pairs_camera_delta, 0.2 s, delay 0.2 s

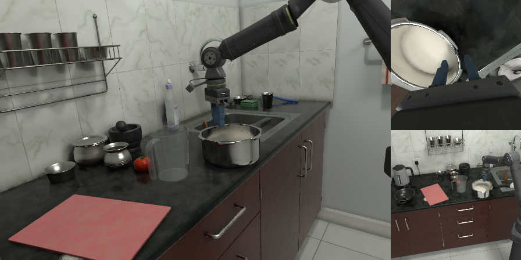R 83 -30 1009, 9 96 25, -34 -21 92, 40. Camera 528, -8 -96 -28

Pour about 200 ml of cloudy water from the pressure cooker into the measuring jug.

position x=+4 y=+48 z=+14
